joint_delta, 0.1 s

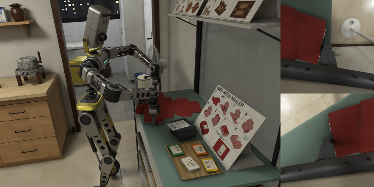R joints 73 49 -94 94 78 -75 47, 453 -248 25, 0 0 -100, 0 100 0, 0. L joints 88 52 -115 92 88 -63 41, 454 291 25, 0 -1 -100, 0 100 -1, 0. Torso joints 463. Base. Camera 511 -1474 754, -10 92 -39, 99 9 -6

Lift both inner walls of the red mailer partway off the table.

R489488497493491509507501 L488486498494488510508501 B500500500
